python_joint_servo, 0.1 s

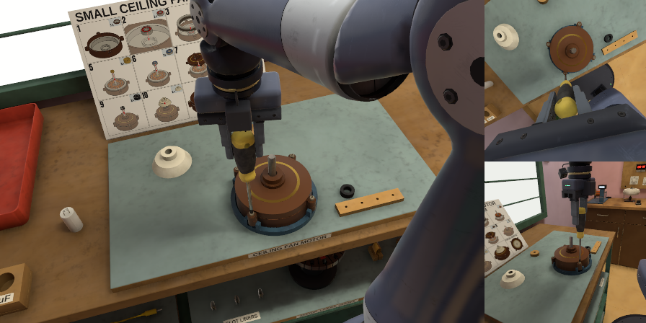R joints 2 9 96 0 75 -150, 404 -11 236, 0 -1 -100, -52 -85 0, 33. Torso joints 436. Base. Camera 22 190 674, 61 -31 -73, -53 -84 -8
arm.servo_j([0.029, 0.154, 1.678, -0.005, 1.305, -2.624])
arm.gripper.move(0.033)
torso.move(0.436)
base.move(0.000, 0.000, 0.000)

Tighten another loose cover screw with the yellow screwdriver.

arm.servo_j([0.035, 0.153, 1.682, 0.002, 1.303, -2.120])
arm.gripper.move(0.024)
